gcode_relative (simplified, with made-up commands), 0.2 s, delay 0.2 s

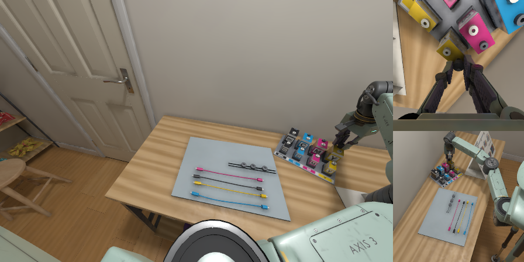R 790 -444 106, 13 -23 -96, 89 45 1, 20. Base. Head 19 43. Camera 233 28 524, 69 24 -68, 33 -95 0

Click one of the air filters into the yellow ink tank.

G91 G1 X-0.1 Y0.7 Z7.4 A0.0 B0.0 C0.0 S10.4
